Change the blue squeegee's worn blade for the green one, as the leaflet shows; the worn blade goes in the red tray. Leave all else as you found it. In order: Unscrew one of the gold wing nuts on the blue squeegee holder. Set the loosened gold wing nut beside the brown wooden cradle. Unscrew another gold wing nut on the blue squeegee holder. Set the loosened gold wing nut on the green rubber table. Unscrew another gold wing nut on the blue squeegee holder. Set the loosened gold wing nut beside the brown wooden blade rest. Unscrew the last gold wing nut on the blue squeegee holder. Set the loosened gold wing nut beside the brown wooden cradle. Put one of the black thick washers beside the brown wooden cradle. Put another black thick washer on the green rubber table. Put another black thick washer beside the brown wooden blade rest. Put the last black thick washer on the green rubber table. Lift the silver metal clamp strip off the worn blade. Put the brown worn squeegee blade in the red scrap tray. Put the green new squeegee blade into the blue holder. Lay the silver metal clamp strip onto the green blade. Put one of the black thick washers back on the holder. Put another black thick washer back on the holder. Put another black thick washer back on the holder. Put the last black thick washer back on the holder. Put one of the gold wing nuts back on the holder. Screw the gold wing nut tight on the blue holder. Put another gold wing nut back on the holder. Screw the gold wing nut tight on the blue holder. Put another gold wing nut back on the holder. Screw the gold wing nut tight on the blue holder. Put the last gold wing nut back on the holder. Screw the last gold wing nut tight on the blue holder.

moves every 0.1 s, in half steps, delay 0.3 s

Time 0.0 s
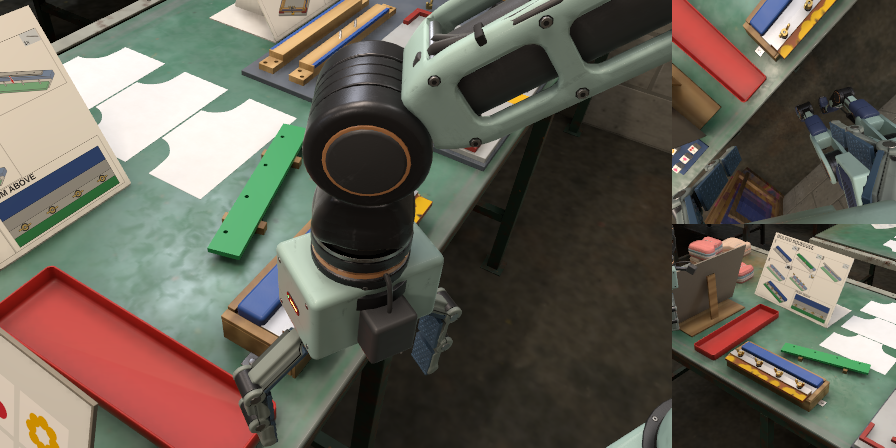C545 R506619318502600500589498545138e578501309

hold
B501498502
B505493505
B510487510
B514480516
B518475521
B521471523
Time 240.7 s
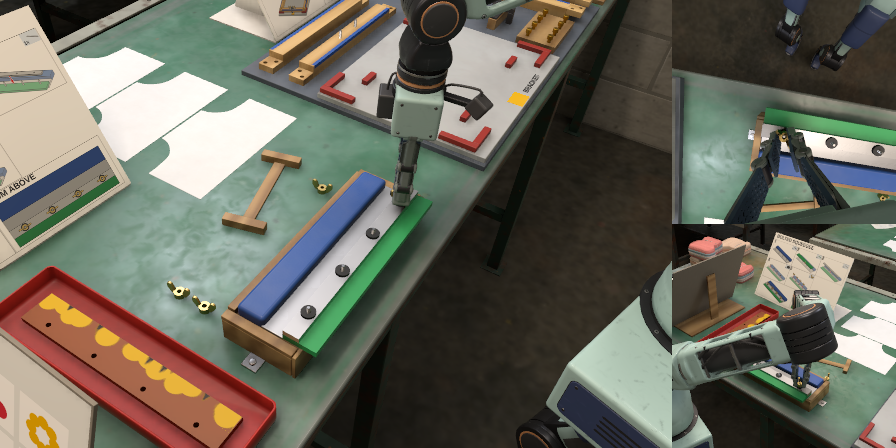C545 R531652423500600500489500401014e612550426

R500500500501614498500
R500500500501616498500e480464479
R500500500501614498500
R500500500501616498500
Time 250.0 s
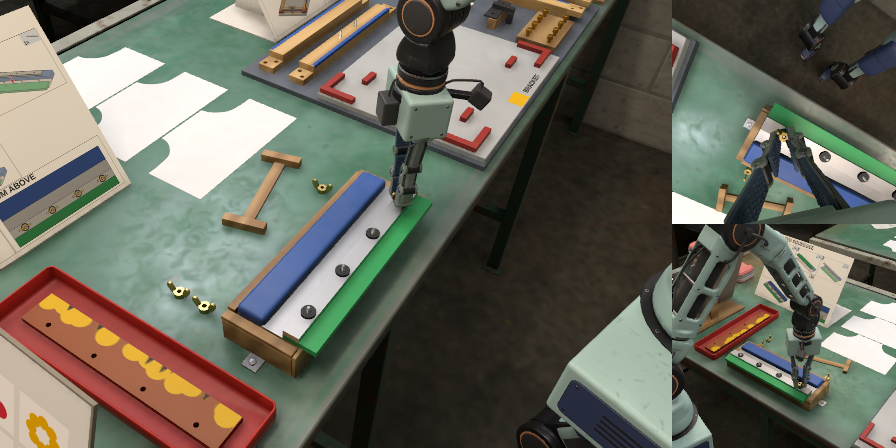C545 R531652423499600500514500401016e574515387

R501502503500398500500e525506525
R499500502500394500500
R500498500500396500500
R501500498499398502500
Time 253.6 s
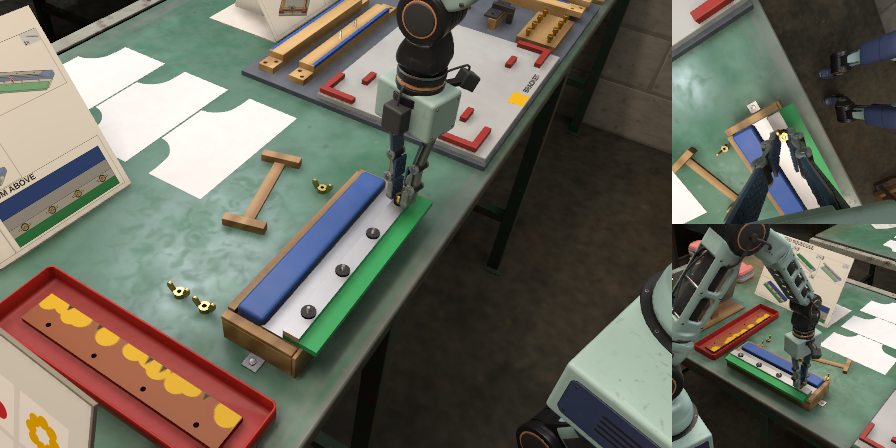C545 R531652423500600500569500428014e577516390

R500500500500518500500
R500500500500518500500
R500500500500516500500
R500500500500516500500
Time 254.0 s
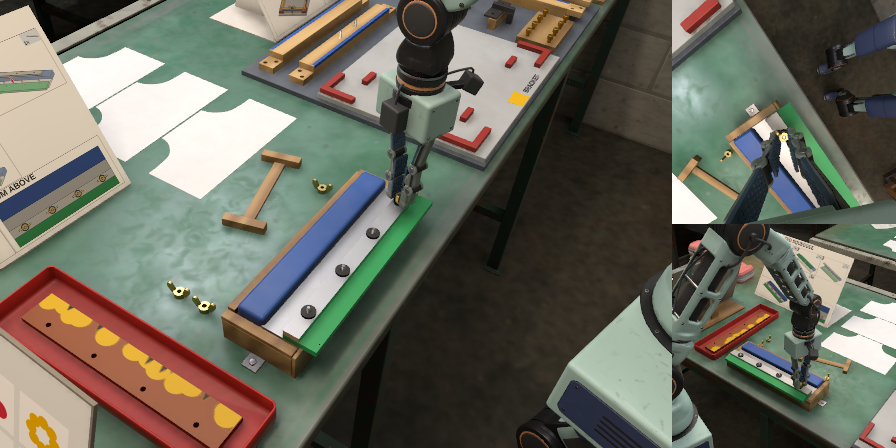C545 R531652423500600500562500421014e577515390

R500500500500518500500
R500500500500518500500
R500500500500494500500
hold
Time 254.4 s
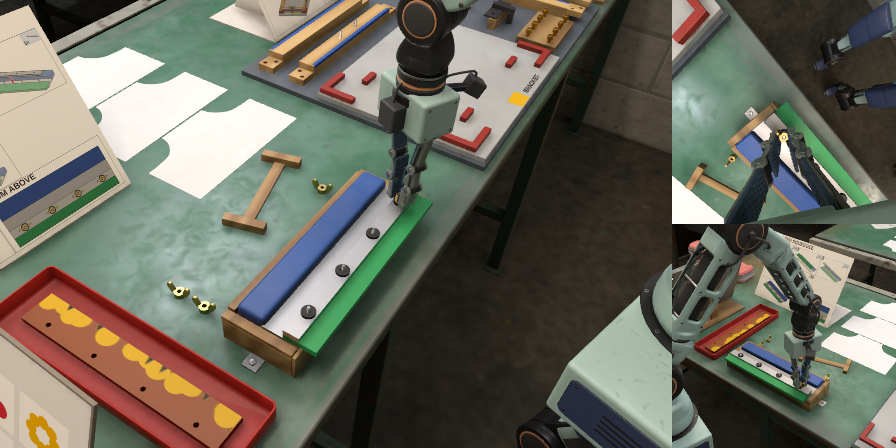C545 R531652423500600500553501415014e576515389

hold
hold
hold
R500500500500500500526
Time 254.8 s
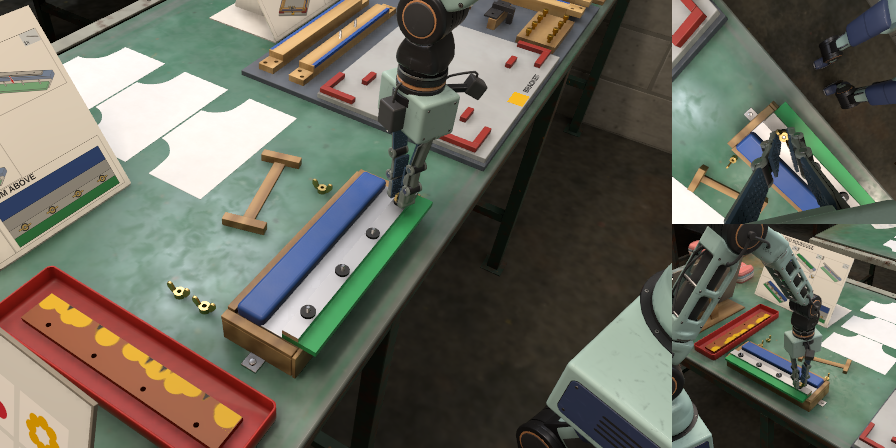C545 R531652423500600500552501415014e576515389

hold
hold
hold
hold
hold
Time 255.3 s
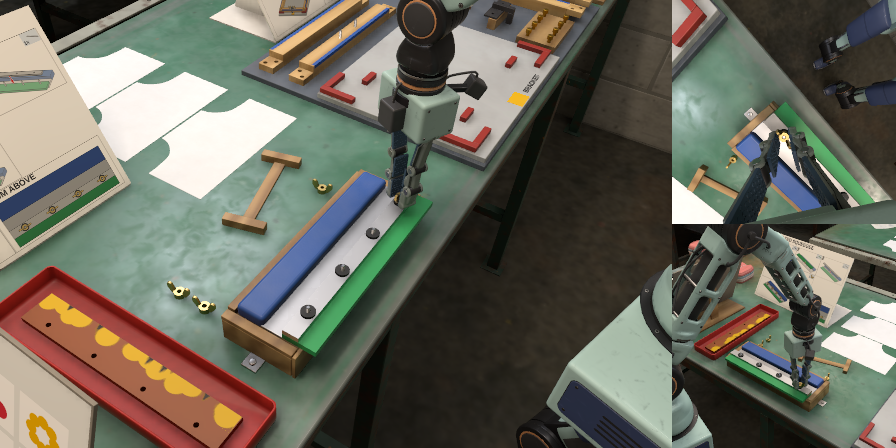C545 R531652423500600500552501415023e576515389

R500492500
R500472500
R494462504500486500496
R485470511500462500500
